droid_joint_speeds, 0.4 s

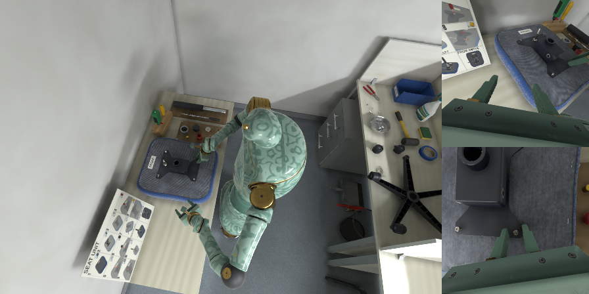R joints 13 25 -45 121 46 -112 -100, 369 -124 91, 37 5 -93, 13 -99 0, 28. L joints 79 71 -114 124 26 -19 -128, 420 208 186, 52 -56 -64, -74 -67 -1, 72. Torso joints 394. Base. Camera 256 533 1517, -2 -47 -88, -100 -4 4

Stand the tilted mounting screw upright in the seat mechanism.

[0.08, -0.30, 0.53, 0.08, 0.58, -0.73, 0.56, 0.74, 0.00, 0.00, 0.00, 0.00, 0.00, 0.00, 0.00, 0.35, 0.000, 0.000, 0.000, 0.000]
